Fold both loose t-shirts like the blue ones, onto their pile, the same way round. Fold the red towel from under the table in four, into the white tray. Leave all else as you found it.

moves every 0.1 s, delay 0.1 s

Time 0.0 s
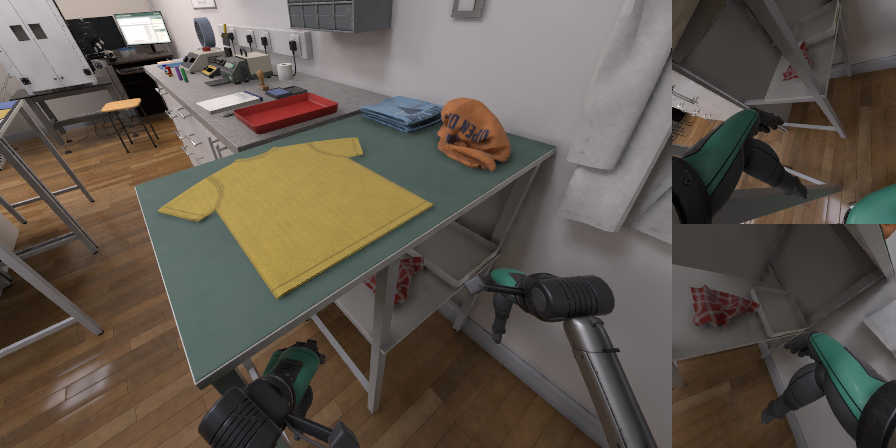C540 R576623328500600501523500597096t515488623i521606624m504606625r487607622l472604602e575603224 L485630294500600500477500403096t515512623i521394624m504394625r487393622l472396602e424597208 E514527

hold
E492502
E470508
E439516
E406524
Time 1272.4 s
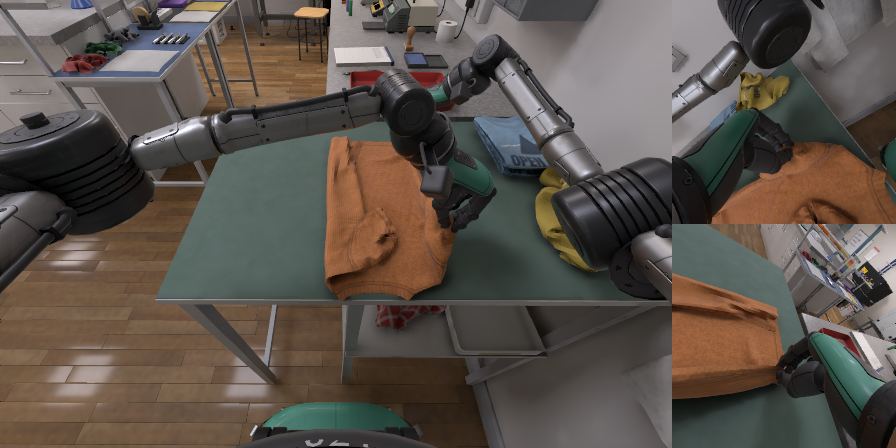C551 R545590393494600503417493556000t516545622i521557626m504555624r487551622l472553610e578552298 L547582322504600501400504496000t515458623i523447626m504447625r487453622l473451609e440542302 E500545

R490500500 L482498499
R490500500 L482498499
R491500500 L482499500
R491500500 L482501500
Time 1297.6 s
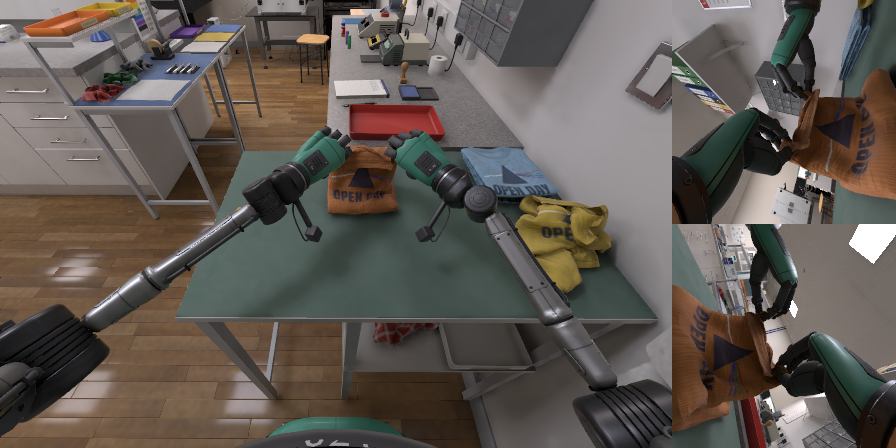C548 R538584382486540590426435517000t517544623i523558626m504555625r488550622l472552610e589593258 L503585381515541590422561485001t516455621i522439625m504440624r488444622l472442609e419583275 E500545

R500497496506497501500 L500497496507502499500
R501505507505497500500 L500505507505502499500
R502509512505498500500 L500509512505502500500
R501509511504498501500 L500509512504502500500
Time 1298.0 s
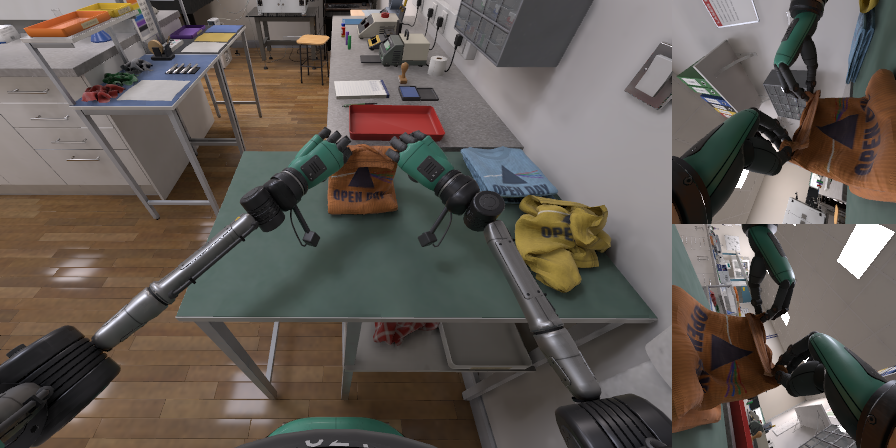C548 R538584382482532593426433508000t517544623i523558626m504555625r488550622l472552610e584597255 L503584381518532593422563494001t516455621i522439625m504440624r488444622l472442609e421588270 E500545

R500505506 L500506506
R500501502501500500500 L500501501501500499500
L500499499501500500500
hold
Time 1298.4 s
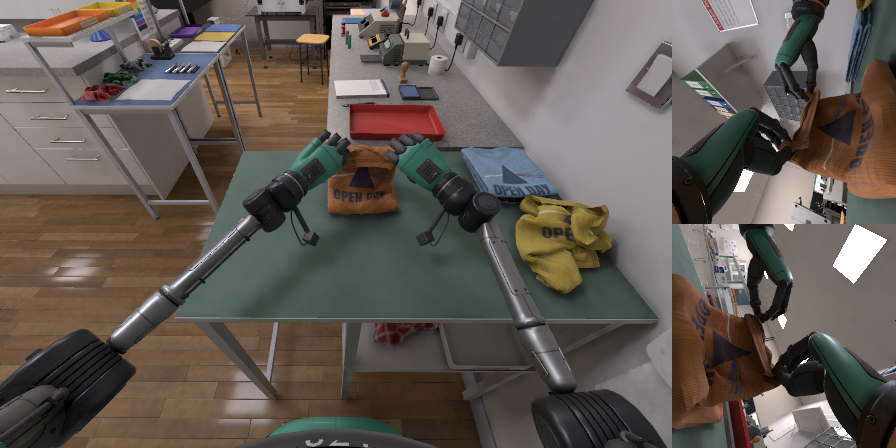C548 R538586384480529594427432505000t517544623i523558626m504555625r488550622l472552610e578598257 L503586383520529594422563497001t516455621i522439625m504440624r488444622l472442609e426590270 E500545

hold
hold
hold
hold
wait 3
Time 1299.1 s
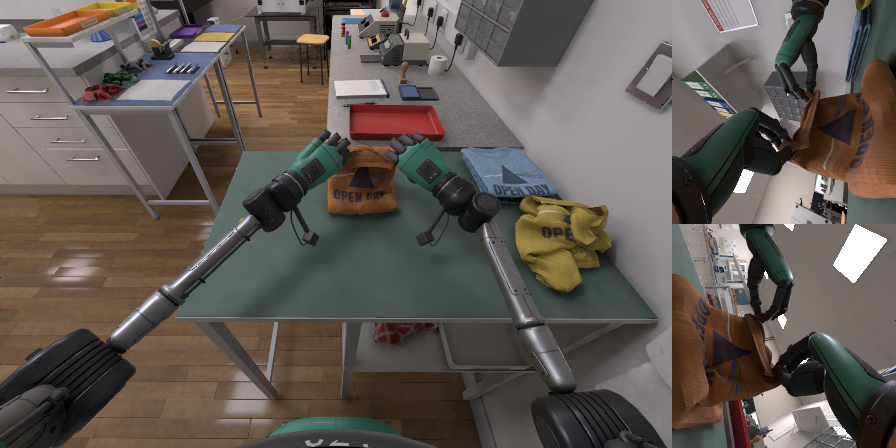C548 R538586384480529594427432506000t517544623i523558626m504555625r488550622l472552610e578598257 L503586383520529594422563497001t516455621i522439625m504440624r488444622l472442609e425590270 E500545

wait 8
R500494494498501499500 L500494495498499500500
R499488489496502499500 L500488489496498500500
R499485487496502500500 L500485486495498500500
R499486487496502500500 L500486486495498501500
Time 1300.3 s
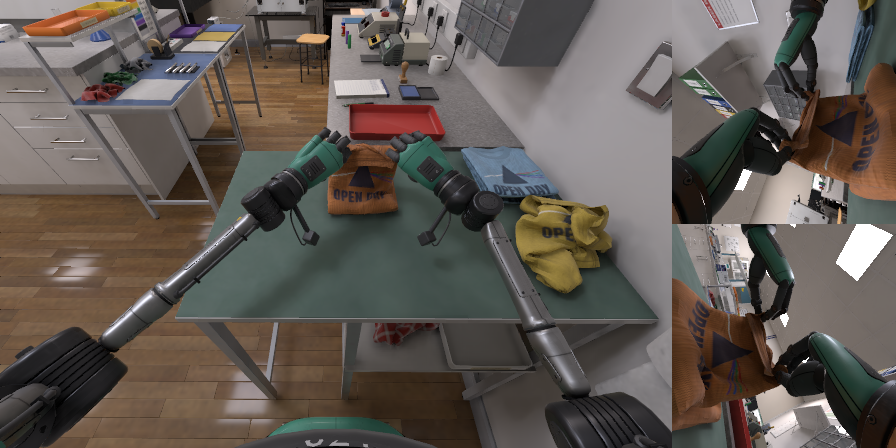C548 R538583381482533593427433510000t517544623i523558626m504555625r488550622l472552610e586596255 L503583380518532593422563493001t516455621i522439625m504440624r488444622l472442609e420587270 E500545

R498487487496502499500 L500487487496498501500
R498486487496502499500 L500487488496498500500e484487505
R498485487495502500500 L501487488495498500500e485485507
R498486487495502501500 L500487487495498501500
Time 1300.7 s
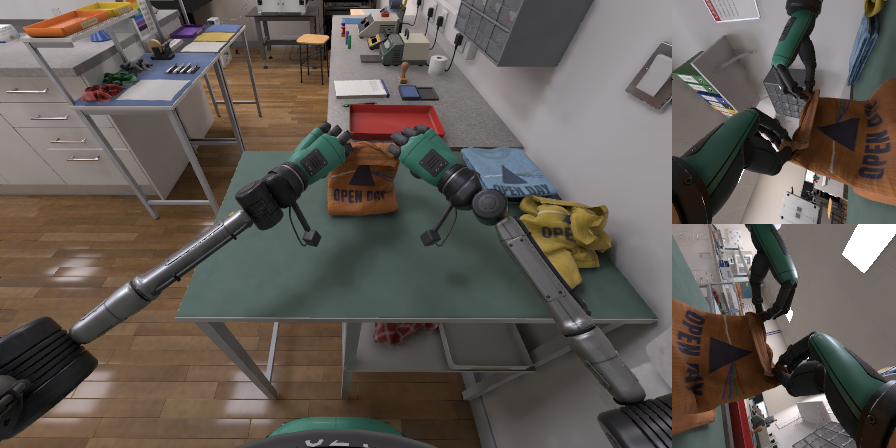C548 R537578376486537592426434515000t517544623i523558626m504555625r488550622l472552610e595592253 L503578375515538591422562487001t516455621i522439625m504440624r488444622l472442609e415583272 E500545

R498488486496502500500 L499488485496498501500
R499490485496501500500 L499490485496499500500
R500491485496501500500 L500491485496499500500
R500492485496501500500 L500491485496499500500
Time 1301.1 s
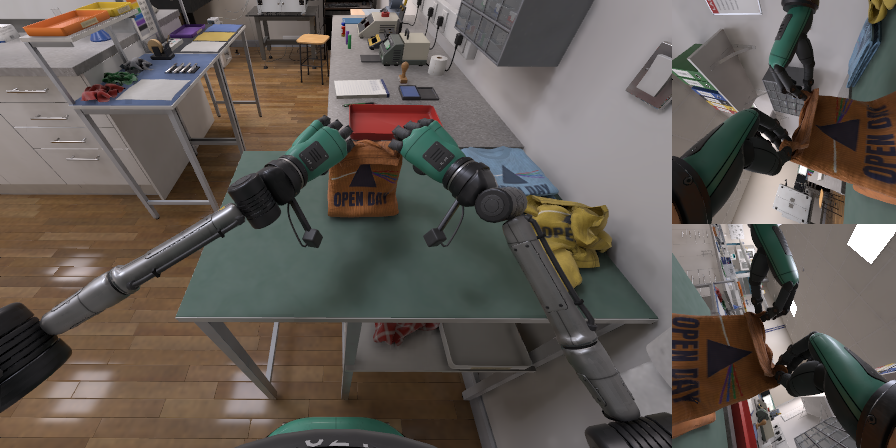C548 R537573370487544589427435521000t517544623i523558626m504555625r488550622l472552610e590596250 L503573369512544589422560481001t516455621i522439625m504440624r488444622l472442609e410578273 E500545

R499491485496502500500 L500491484496499501500
R499491485496502499500 L500491484496499501500
R499491485496501499500 L499491485496499500500
R499492484496501500500 L499492485496499500500
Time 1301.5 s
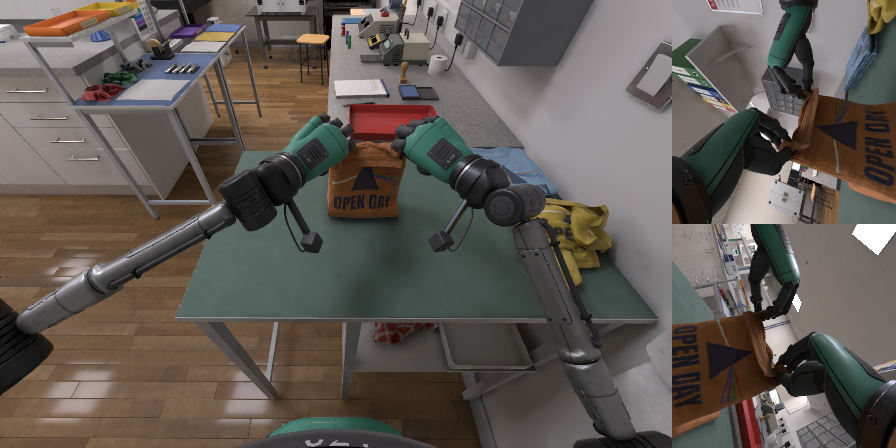C548 R537569362490550586427438528000t517544623i523558626m504555625r488550622l472552610e585599246 L502569362510550586422558475001t516455621i522439625m504440624r488444622l472442609e406575273 E500545

R500497485496501500500 L499497485496499500500
R500503485496501500500 L500503485496498500500
R499506485496502500500 L500506486496498500500
R499506485496502500500 L500506485496499500500
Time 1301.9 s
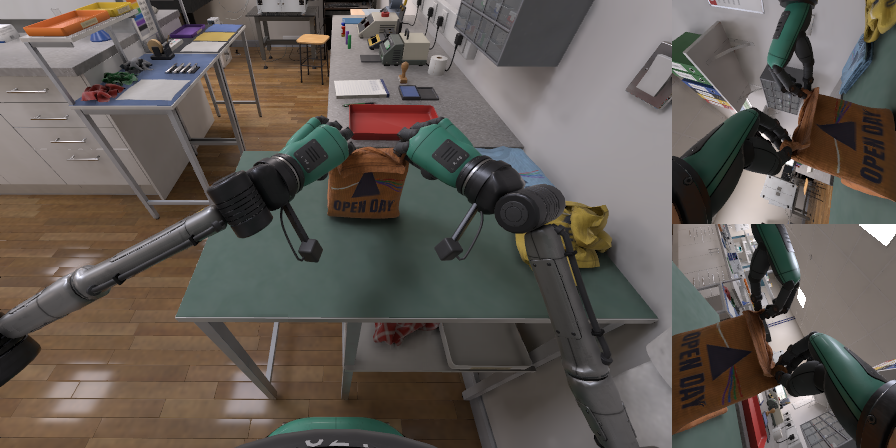C548 R537569356491554584427439532000t517544623i523558626m504555625r488550622l472552610e584600242 L502569356509555583423557471001t516455621i522439625m504440624r488444622l472442609e405574272 E500545

R499506485496501500500 L499506485496499500500
R499507487496501500500 L500507487496498500500
R500512494496501500500 L500512494496499501500
R500516503496500500500 L500516503496500501500
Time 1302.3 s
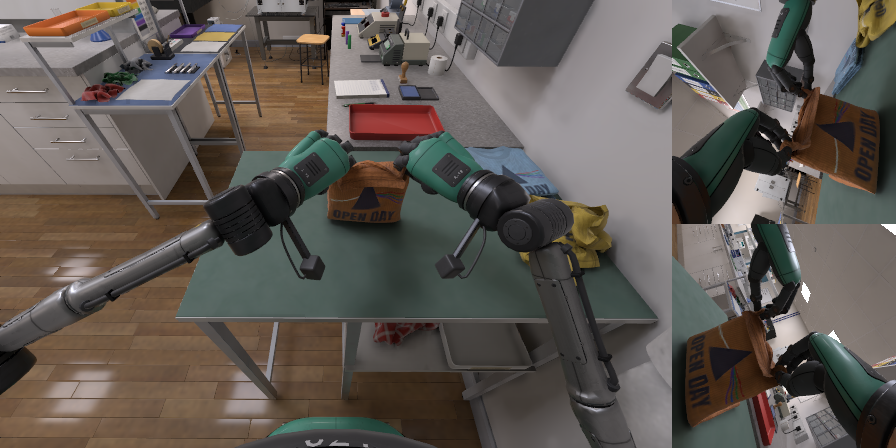C548 R536572350493559580428441537000t517544623i523558626m504555625r488550622l472552610e583601237 L502572349507559580424555466001t516455621i522439625m504440624r488444622l472442609e404576270 E500545

R501513513497500500500e497500507 L500513513497500500500
R501508519e496500514 L501508519
R501505521e498499516 L501506521
R501505521 L500506520
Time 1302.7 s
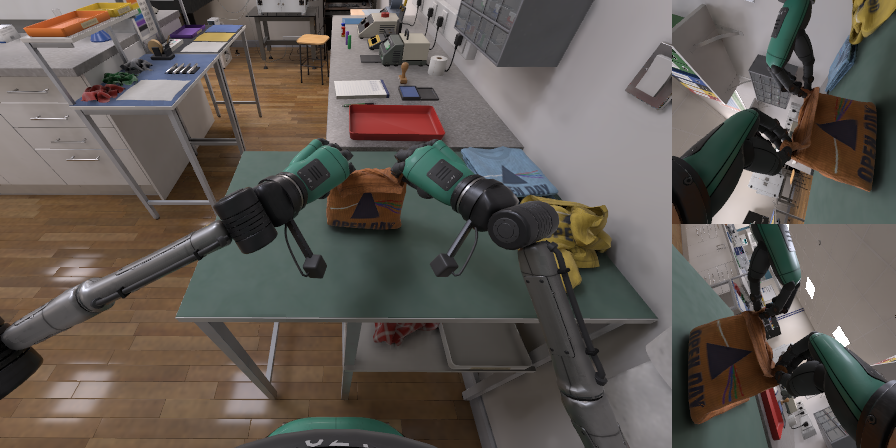C548 R536577354493562578429443540000t517544623i523558626m504555625r488550622l472552610e582601239 L502578354507563578424553464001t516455621i522439625m504440624r488444622l472442609e406576271 E500545

R501505520 L500504520
R501506519 L501505520
R502507518 L501507518
R501509515 L500509515
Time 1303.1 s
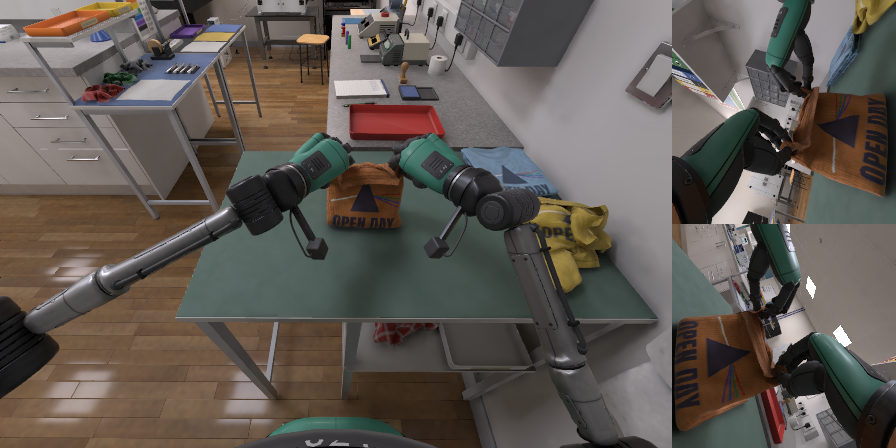C548 R537580363493563578428443540000t517544623i523558626m504555625r488550622l472552610e582600246 L502580363507563578423553464001t516455621i522439625m504440624r488444622l472442609e409576274 E500545

R500511514 L500511514e505500504
R501511513 L500511514e505500504
R501511513 L501511514e506502504
R501511514 L501511513e507503504
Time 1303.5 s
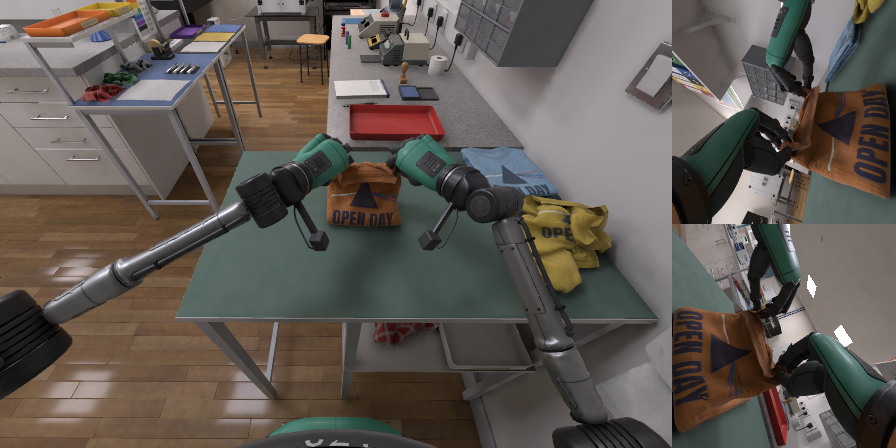C548 R537585371493562578428443540000t517544623i523558626m504555625r488550622l472552610e582599251 L503585370507563578423553464001t516455621i522439625m504440624r488444622l472442609e412577277 E500545

R501511514 L500511514e507502503
R501509513 L500510513e507501503
R500506507500500499500 L500506508
R500502502 L500502502
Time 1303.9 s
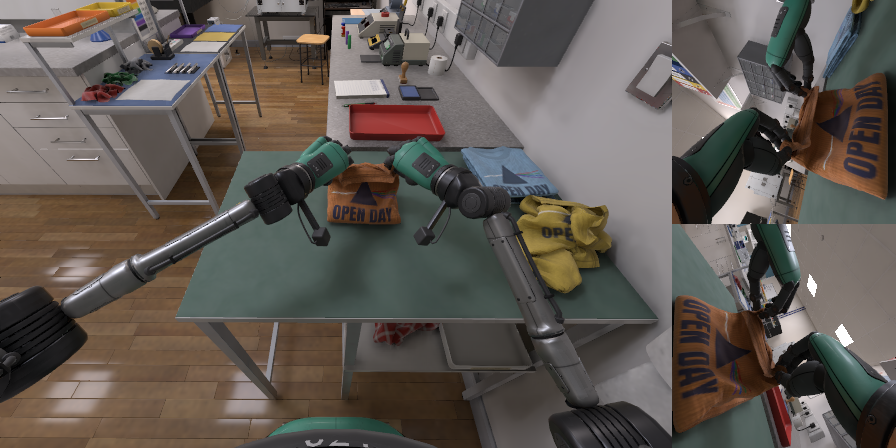C548 R538589376493562578428443540000t517544623i523558626m504555625r488550622l472552610e582598254 L503590375507563578423553464001t516455621i522439625m504440624r488444622l472442609e414577278 E500545

hold
hold
hold
hold
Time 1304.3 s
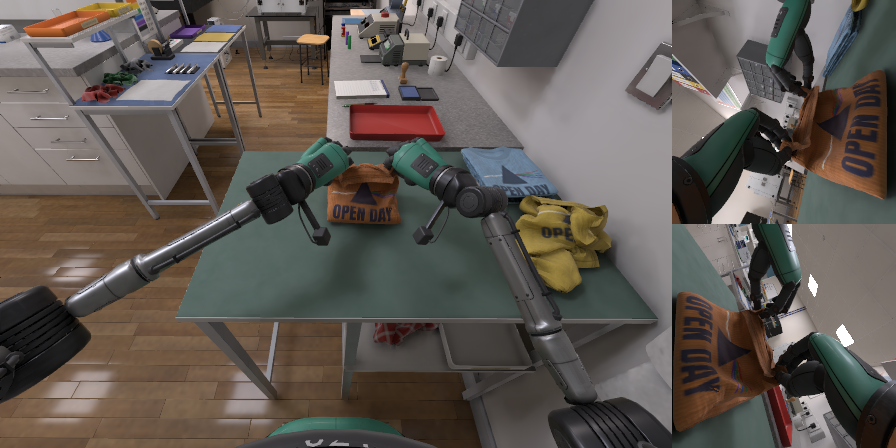C548 R538590377494563578428443540000t517544623i523558626m504555625r488550622l472552610e582598254 L503590376507563578424553464001t516455621i522439625m504440624r488444622l472442609e415577278 E500545

R500504503 L500504503
R500508506 L500508506
R501510508 L500510508
R501510508 L500509508
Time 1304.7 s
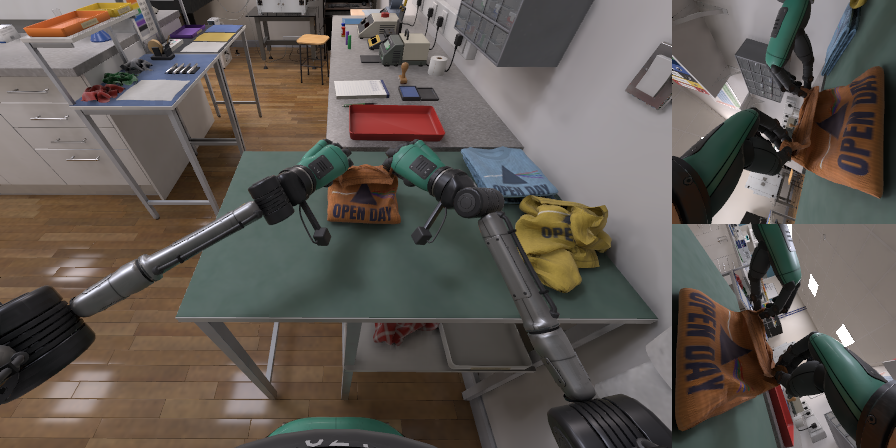C548 R538592378494563578428443540000t517544623i523558626m504555625r488550622l472552610e582597255 L503593378507563578424553464001t516455621i522439625m504440624r488444622l472442609e416578278 E500545

R501510507 L500509507
R501509507 L500509507
R501510507 L499510507
R501511507 L499511507
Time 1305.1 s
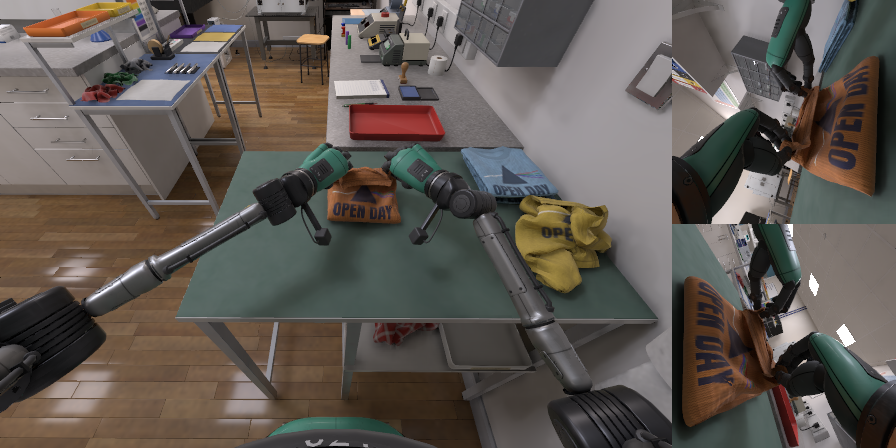C548 R538597382494563578428443540000t517544623i523558626m504555625r488550622l472552610e583597257 L503597381507563578424553464001t516455621i522439625m504440624r488444622l472442609e418579279 E500545

R500511507 L500511507
R501510507e498500504 L500510507r500501500
R501506504 L499506504
R500502501
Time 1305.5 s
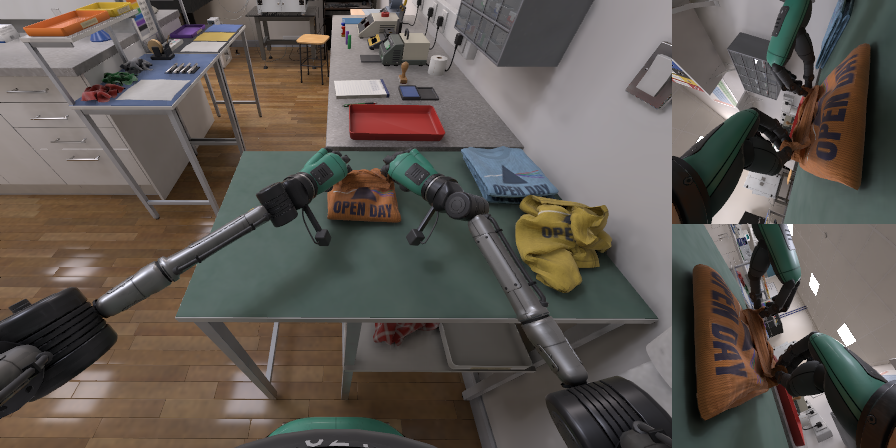C548 R538601385494563578428443540000t517544623i523558626m504555625r488550622l472552610e583596259 L503602384507563578424553464001t516455621i522439625m504440624r488444622l472442609e421580279 E500545

hold
L500500499
Ri497486495
Rt500508496i498492497m500499499r499505501l499505500 Lt500496498i499507497m500502499r500496500l500497500
Rt499493500i499503499m500508500r499513501l499511500 Lt499510502i499498499m500495500r500492500l500492500
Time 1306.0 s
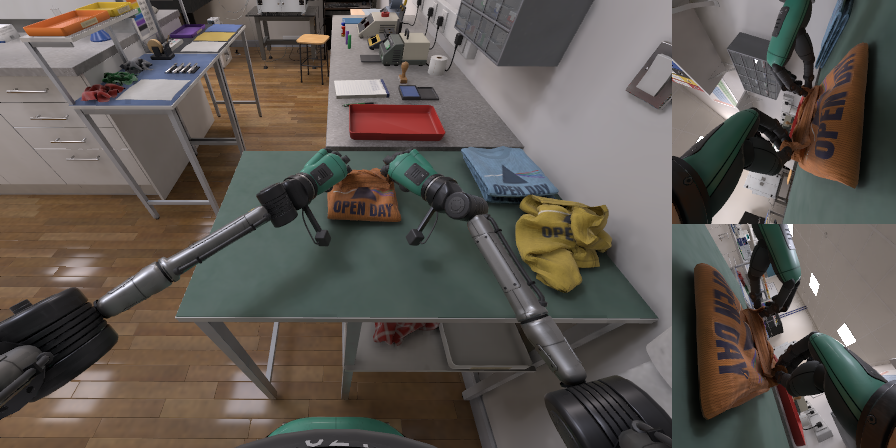C548 R538601385494563578428443540000t516544623i522558626m504555625r488550622l472552610e582596259 L503602384507563578424553464001t516455621i522439625m504440624r488445622l472442609e421581279 E500545

Rt499482502i500510499m500512500r500516500l500515500 Lt499519503i499492500m500491501r500490500l500492500
Rt499480502i500512500m500513500r501511499l501515500 Lt499520503i500491501r500491500l500491500
Rr500508499l501508500 Lt500513502r500493500l500493500
Rt500494500i500503500m500503500l501505500 Lt500505501
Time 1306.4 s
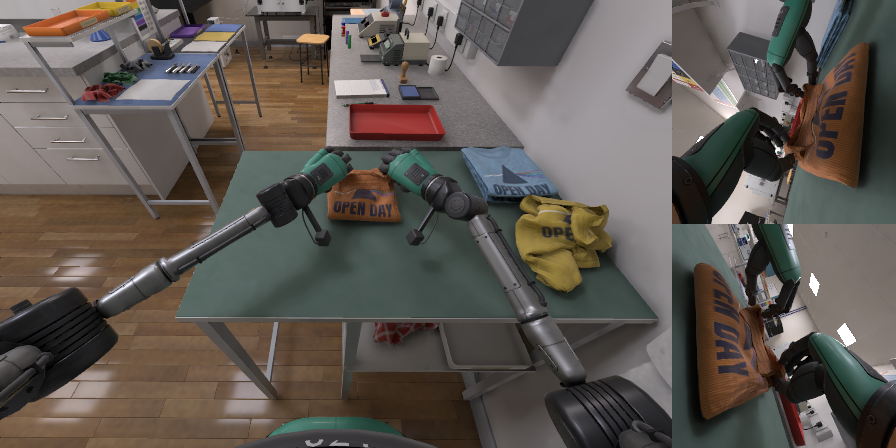C548 R538601385494563578428443540026t515527624i521568625m504568625r488566622l472569610e582596259 L503602384507563578424553464027t515474624i521432625m504432625r488433622l472431609e421581279 E500545

Rt500499500r500503500
Lt500499500
R500499502 L500499502
R500498504t500499500i500501500m500501500r500501500l500501500 L500498505t500501500i500499500m500499500r500499500l500499500
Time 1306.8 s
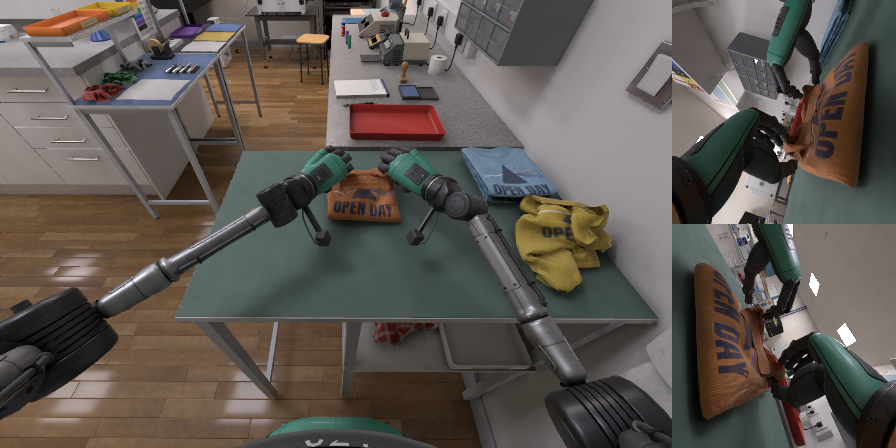C548 R538601385494563578428443540030t515524624i521569625m504569625r488570621l473572610e582596259 L503602384507563578424553464030t515476625i521431625m504431625r488430622l472428609e421581279 E500545

R501497507 L499497508t500501500
R502496510r500501500 L499496511
R502496512 L498496512
R502496512t500499500i500501500m500501500r500501500l500502500 L498495512t500501500i500499500m500498500r500499500l500499500
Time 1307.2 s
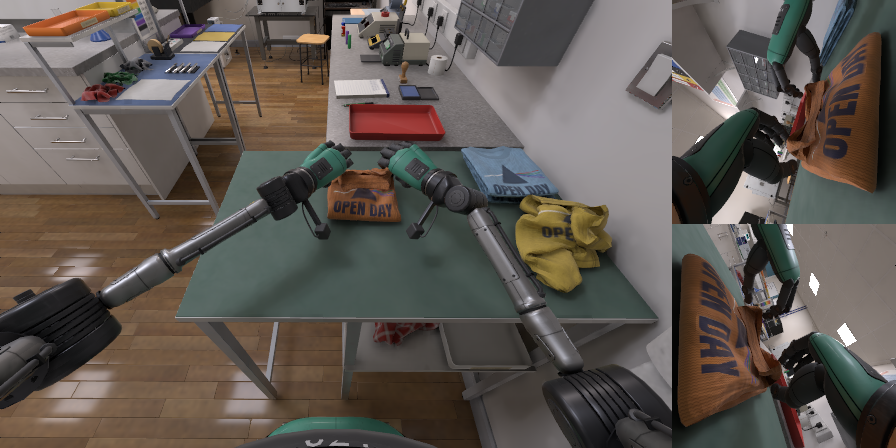C548 R539600389494563578428443540032t515523624i521570625m504570625r488571621l473572610e582594262 L502600388507563578424553464032t515477625i521430625m504430625r488430622l472427609e422579281 E500545

R504494510r500501500 L496494510
R506492508 L494492508r500499500l500499500
R507492507 L492493507
R507492507 L492492507
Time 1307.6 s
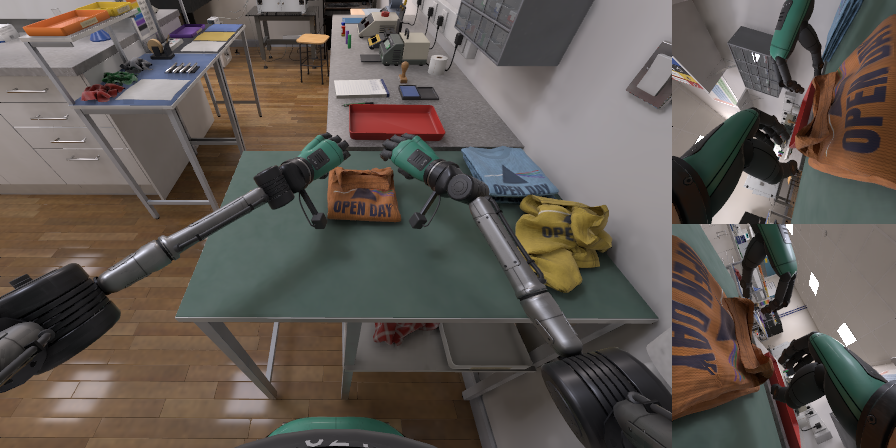C548 R541597393494563578428443540033t515523624i521571625m504571625r488572621l473574610e583591267 L500597393507563578424553464034t515477625i521429625m504428625r488429622l472427609e421574285 E500545

R508492507 L493492507
R507492507 L493492507
R504495504 L495496504
hold
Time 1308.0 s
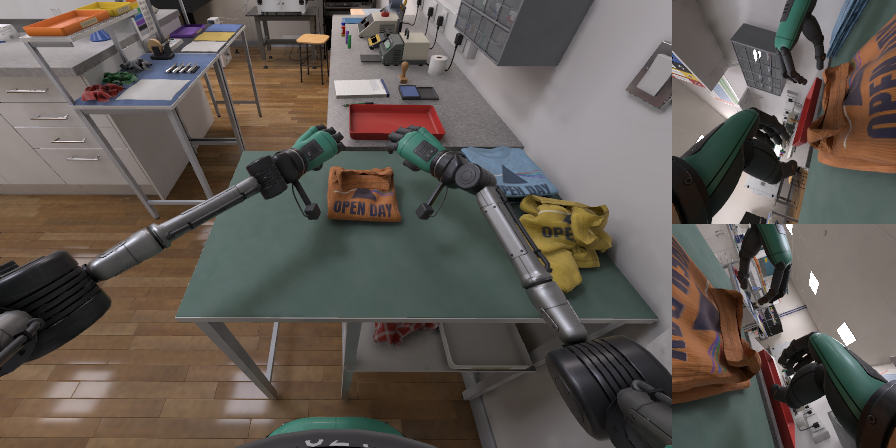C548 R544594396494563578428443540033t515523624i521571625m504571625r488572621l473574610e584590269 L497594396507562578424553464034t515477625i521429625m504428625r488428622l472426609e420571286 E500545

R500500500
hold
R499499499500501501500t500497500i500503500m500503500r500503500l500503500 L500499500499500500500t500503500i500497500m500498500r500497500l500497500
R496493495499503505500t500495500i500505500m500505500r500505500l500505500 L496496499494503499500m500497500
R492487490497506510500 L490492499489505498500
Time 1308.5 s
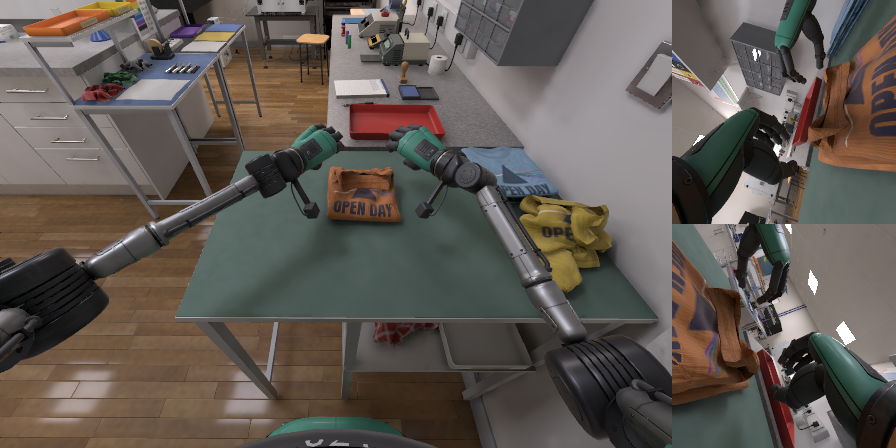C548 R543594396494563578429442541036t515521624i521573625m504573625r488573621l473576610e584590269 L497595395508564576423553463036t515479625i521427625m504427625r488427622l472425609e419571287 E500545

R490484488496508511500 L485491499486506497500l500499500
R491484488496509511500r500501500 L485492498485506497500
R493486489496508510500 L486493498486505497500
R495489491497506509500e485507493 L488495499488504497500
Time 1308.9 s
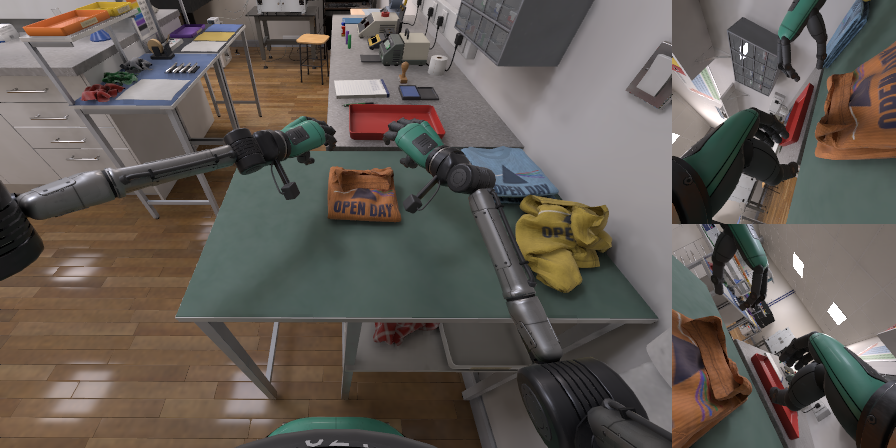C548 R540587391492566575445434552043t514518624i521576625m504576625r488577621l473579610e576595265 L492591394517577562422549460040t515480624i521426625m504425625r488426622l472423609e413548293 E500545

R494491491497506508500e490505493 L487496501489503498500
R487499489497507509500e485507489 L485496504488503498500
R479507486497507511500e478509484 L485496505486504498500e536459509
R474512484496508511500e474510481 L486497505485506498500e526486507
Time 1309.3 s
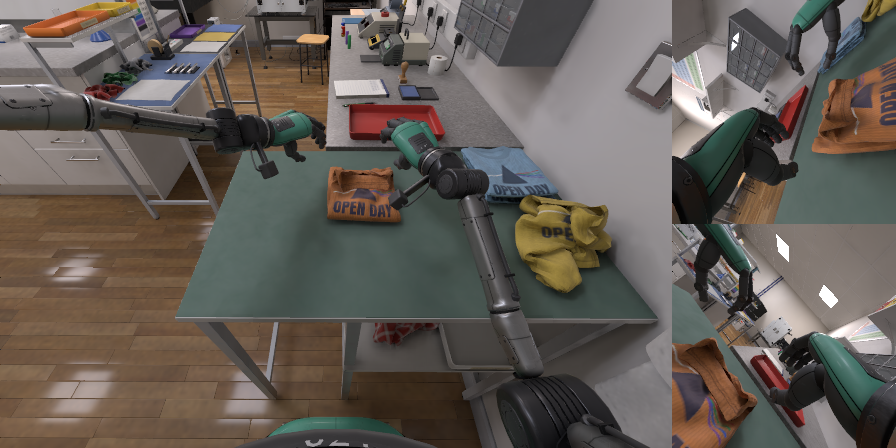C548 R535586386489568572460430560043t514518624i521576625m504576625r488577621l473579610e569598261 L487589395524585547422546457040t515480624i521426625m504425625r488426622l472423609e420521299 E500545

R473512484496508511500e472509481 L488500504485506497500e516505506
R475511484496508512500e471507481 L489502503484505497500e513514507
R477512486496508511500e473505482 L490501503485505497500e513518507
R486513492498505506500e488502490 L494501501491503498500e509513504
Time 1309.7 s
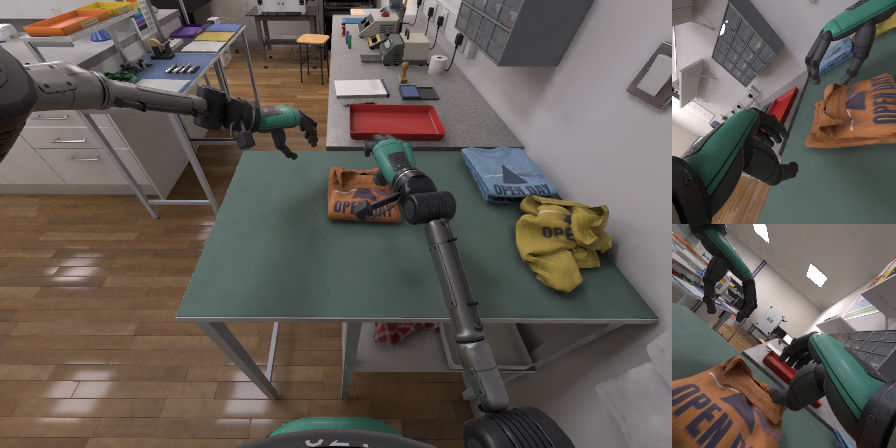C548 R523592378485570569483429568043t515518624i521576625m504576625r488577621l473579610e554602251 L482589396532592522420539454040t515480624i521426625m504425625r488425622l472423609e431522302 E500545

R495514500499501502500e505500498 Le503505501
R500514503e513499503 L501499500
R501515504500500500500e513500503
R500515504e512500503
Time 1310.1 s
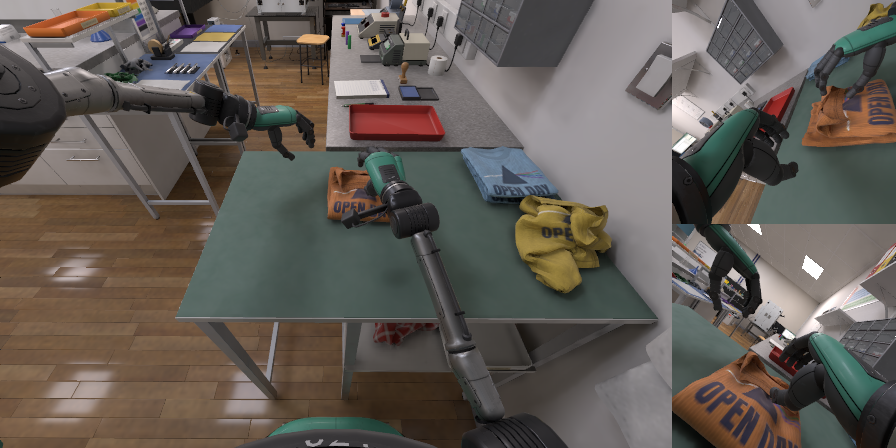C548 R521599379485571569485429569043t515518624i521576625m504576625r488577621l473579610e557603251 L481589396533593519420538454040t515480624i521426625m504425625r488425622l472423609e431523303 E500545

R499513504e510499504
R500508507e508498507
R500503510e505497511
R500501511e503496511
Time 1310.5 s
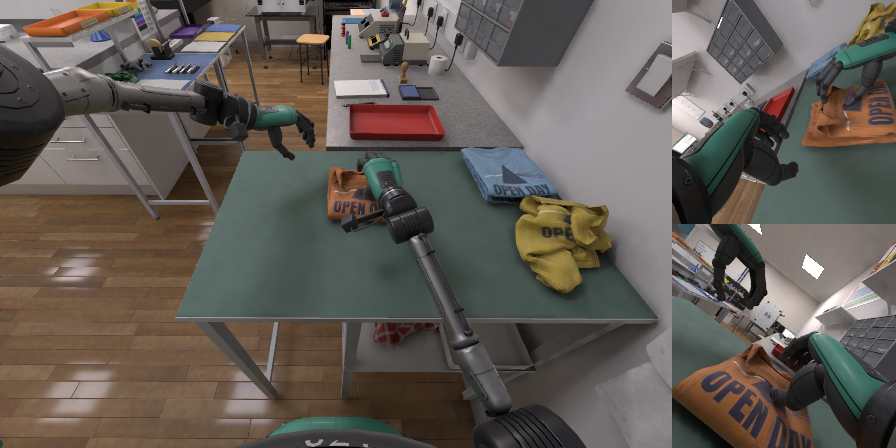C548 R521602381485571569485429569043t515518624i521576625m504576625r488577621l473579610e560602253 L481589396533593519420538454040t515480624i521426625m504425625r488425622l472423609e432523302 E500545

R500501511
R500501512
R499500511
R500496508
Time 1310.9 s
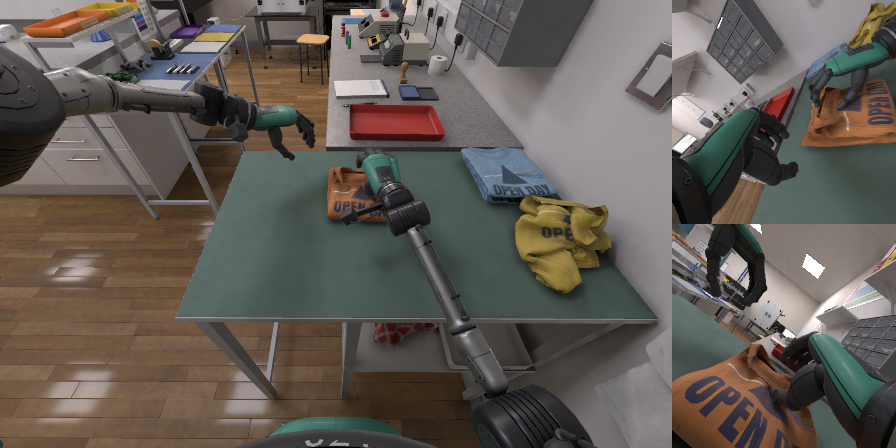C548 R521603387485571569485429569043t515518624i521576625m504576625r488577621l473579610e561600257 L481590396533593519420538454040t515480624i521426625m504425625r488425622l472423609e432523302 E500545

R500492505
R500490504
R500490504e505497507
R500490504e508497508
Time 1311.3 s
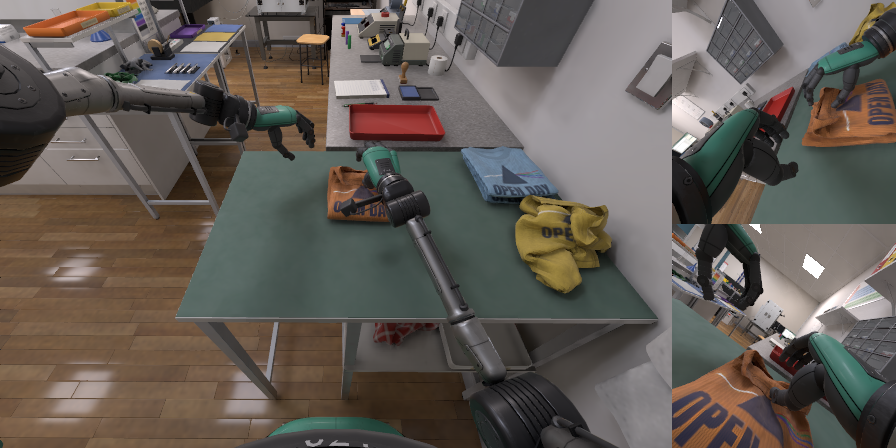C548 R521599389485571569485429569043t515518624i521576625m504576625r488577621l473579610e562599262 L481589396533593519420538454040t515480624i521426625m504425625r488425622l472423609e432523303 E500545

R500491504e507496508
R500493506e506495509
R500494508e505494510
R500496509e504494511
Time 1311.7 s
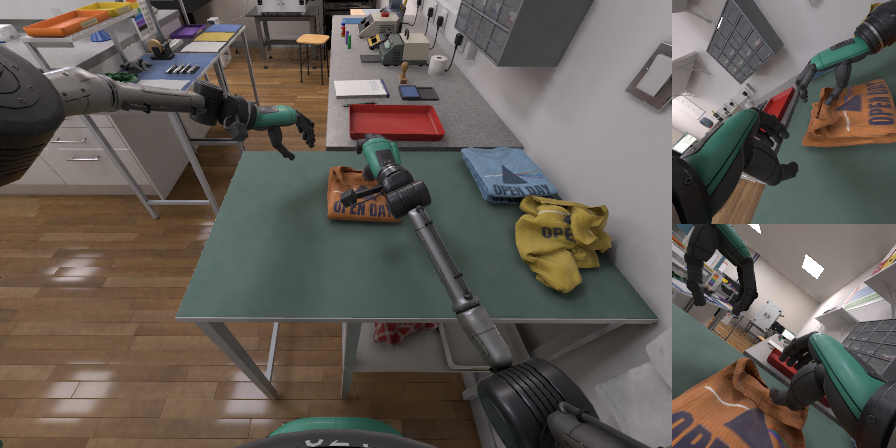C548 R521596392485571569485429569043t515518624i521576625m504576625r488577621l473579610e564597265 L481589396533593519420538454040t515480624i521426625m504425625r488425622l472423609e432523302 E500545

R500496510e504494511
R500496509
R500496509
R500499509
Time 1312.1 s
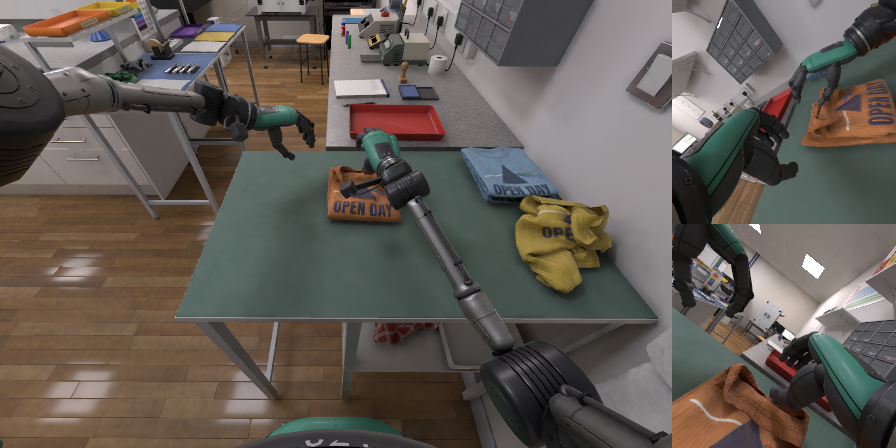C548 R521595396485571569485429569043t515518624i521576625m504576625r488577621l473579610e565595269 L481589396533593519420538454040t515480624i521426625m504425625r488425622l472423609e432523302 E500545

R500502509
R500503510
R500503510
R500503509
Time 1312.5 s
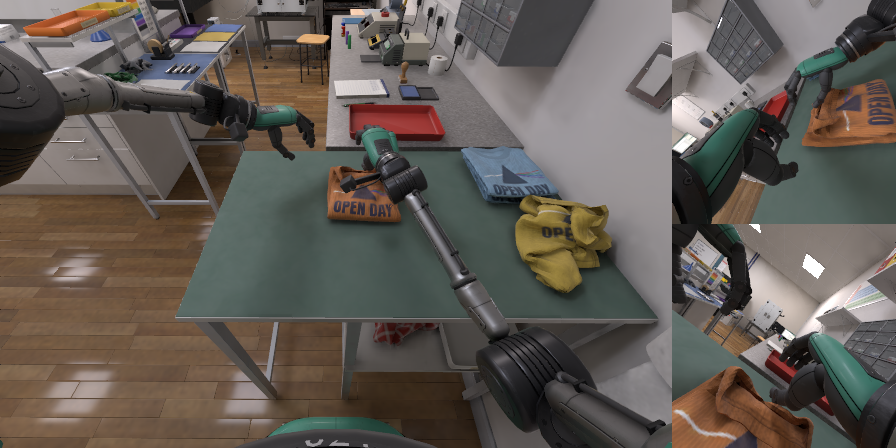C548 R521596400485571569485429569043t515518624i521576625m504576625r488577621l473579610e564593272 L481589396533593519420538454040t515480624i521426625m504425625r488425622l472423609e432523302 E500545

R500503509
R500505510
R500506510
R500507510
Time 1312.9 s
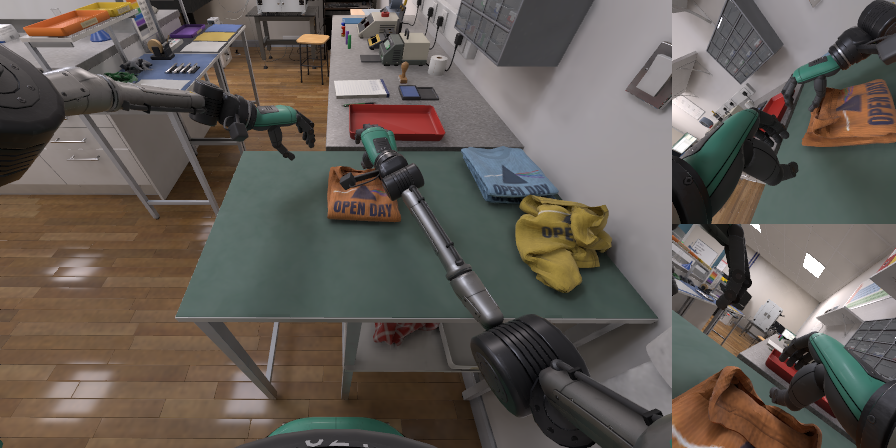C548 R521598405485571569485429569043t515518624i521576625m504576625r488577621l473579610e563590276 L481589396533593519420538454040t515480624i521426625m504425625r488425622l472423609e432523302 E500545

R500505510
R500497508
R500487505
R500482503
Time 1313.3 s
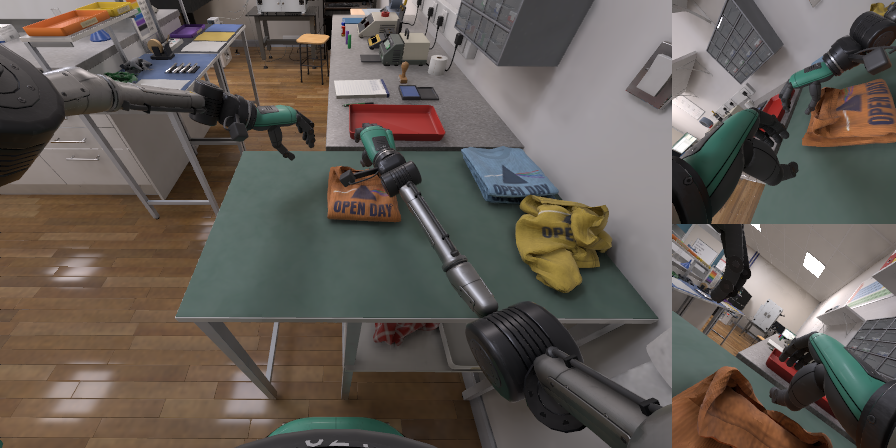C548 R521598409485571569485429569043t515518624i521576625m504576625r488577621l473579610e561588279 L481589396533593519420538454040t515480624i521426625m504425625r488425622l472423609e432523302 E500545

R500483502
R501490501
hold
R500500500
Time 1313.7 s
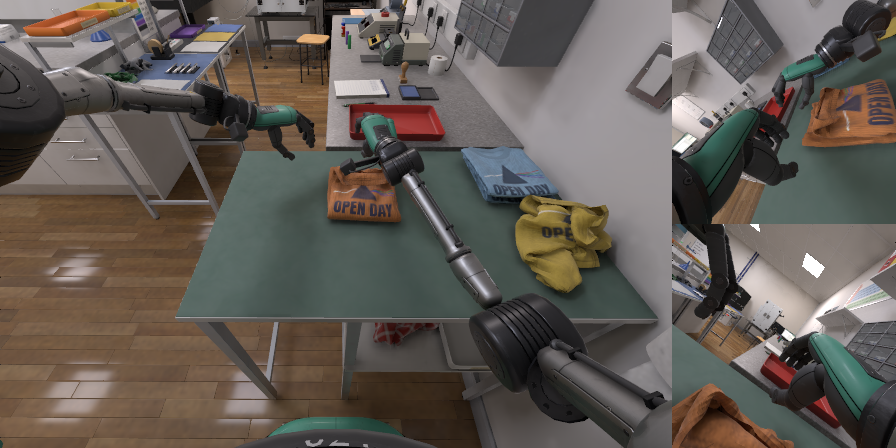C548 R521593409485571569485429569043t515518624i521576625m504576625r488577621l473579610e562586281 L481589396533593519420538454040t515480624i521426625m504425625r488425622l472423609e432523302 E500545

hold
R501498499t500501500i500498500m500498500r500498500 L501500499500499500500
R506495492496500499500t501504500m500499500l500498499 L505500495501497498500e487497495
R511492484492499498500t500501500m500499500l500500499e528498498 L510498490503494495500e474496492
R512490479490498498500t501504500i500499500l500499500e533497499 L513497486505493494500e469499490
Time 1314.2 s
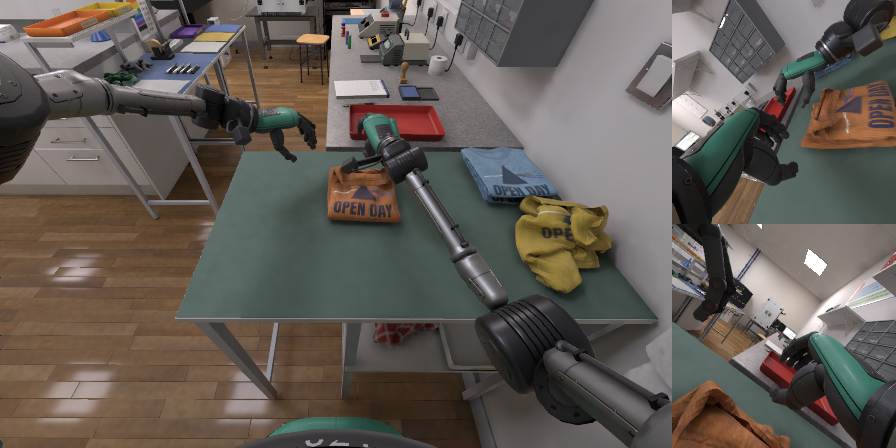C548 R523591406486575565484433573039t515520624i521574625m504575625r488575622l473578609e568586280 L484590394535591523424542451040t515480624i521426625m504425625r488425622l472423609e426522301 E500545

R513491478490498498500t500499500l500499500e529497498 L514498485505493494500e470506489
R513489480490498498500 L513497487505492493500
R512491481491498498500 L513498488504492493500
R510496481494494498500 L514500487504493495500
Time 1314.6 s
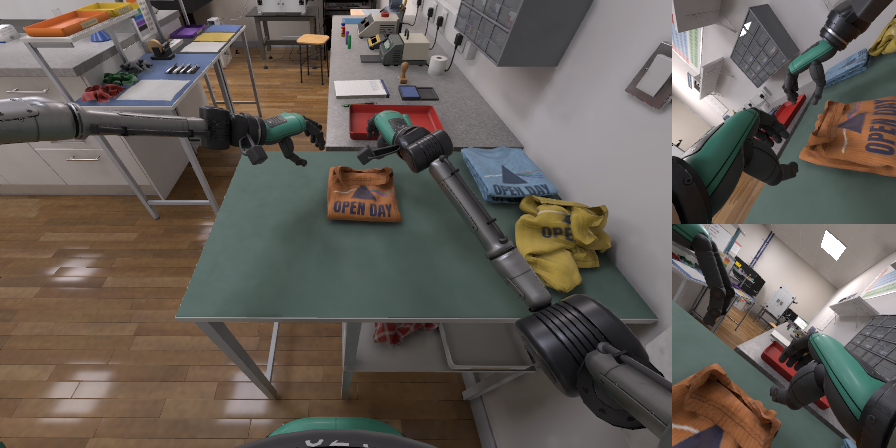C548 R528588398486583554480444580040t515520624i521574625m504575625r488575622l473577609e577585279 L489589389540586532433551446040t515480624i521426625m504425625r488425622l472423609e416525297 E500545

R509501481497490499500 L516501487504493496500
R510503481499488500500 L517502487503493496500
R510503481500487501500 L516502487503493496500
R509504482500487501500 L516501487504493497500
